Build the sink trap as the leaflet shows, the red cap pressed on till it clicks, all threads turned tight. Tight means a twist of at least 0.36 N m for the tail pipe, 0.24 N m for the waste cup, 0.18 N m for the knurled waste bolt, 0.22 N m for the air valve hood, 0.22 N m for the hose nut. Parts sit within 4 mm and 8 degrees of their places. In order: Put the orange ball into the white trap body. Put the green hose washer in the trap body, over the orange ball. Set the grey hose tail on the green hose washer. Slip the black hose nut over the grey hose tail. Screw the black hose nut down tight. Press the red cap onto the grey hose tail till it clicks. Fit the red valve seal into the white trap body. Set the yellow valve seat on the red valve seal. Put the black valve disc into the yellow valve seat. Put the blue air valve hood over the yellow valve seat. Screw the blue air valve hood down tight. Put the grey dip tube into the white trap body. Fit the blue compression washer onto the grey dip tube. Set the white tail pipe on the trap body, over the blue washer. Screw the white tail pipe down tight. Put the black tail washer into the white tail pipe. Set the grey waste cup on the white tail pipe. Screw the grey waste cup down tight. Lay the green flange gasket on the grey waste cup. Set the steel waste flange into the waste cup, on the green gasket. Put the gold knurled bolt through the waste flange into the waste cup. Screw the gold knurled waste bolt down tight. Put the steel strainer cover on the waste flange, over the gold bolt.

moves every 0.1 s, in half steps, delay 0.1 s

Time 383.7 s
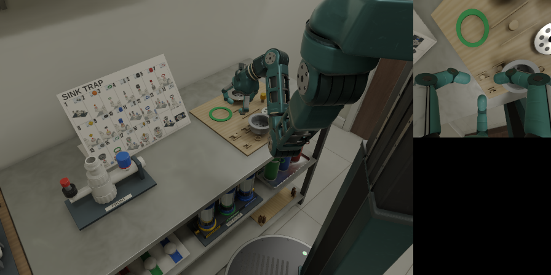C542 R529664471483598508589519459047t500468636i527516637m473516636e556650407

R602530524501534503500
R603530526502534501500
R602532524502534501500
R602534524502532501500
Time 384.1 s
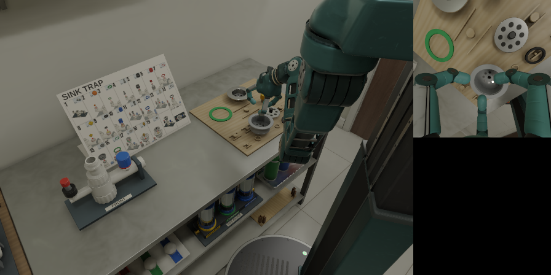C542 R550670477483598513576521438047t500468636i527516637m473516636e563652403

R596536522503528499500
R586536521503524499500
R566538516503518499500
R549536510501512498500
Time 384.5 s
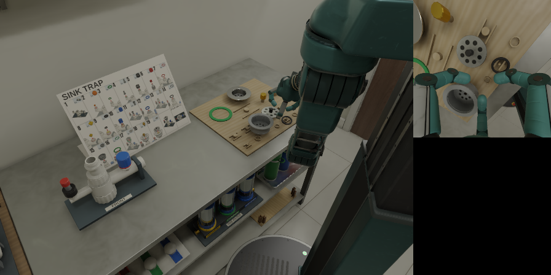C542 R571677481486597518561523424047t500468636i527516637m473516636e568652401

R528532505501508498500
R511526504
R502516501
hold
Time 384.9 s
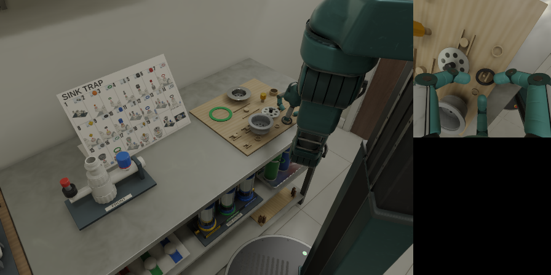C542 R578685483487597519556523420047t500468636i527516637m473516636e570652401

hold
hold
hold
R500506500497508497500
R502514501493514496500
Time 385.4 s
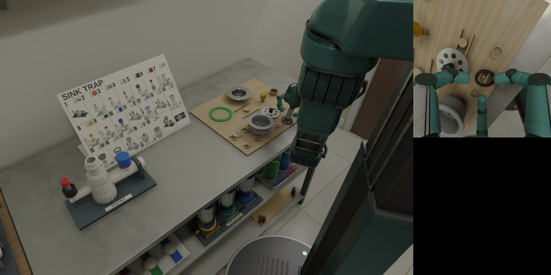C542 R578685483488597519555522420047t500468636i527516637m473516636e570652400

R500520500493512496500
R500520500
R500520500
R500516500
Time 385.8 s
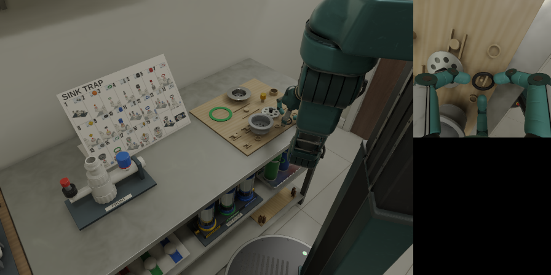C542 R579689483492598516550518415047t500468636i527516637m473516636e568652400

R500512500
R500510500
hold
hold
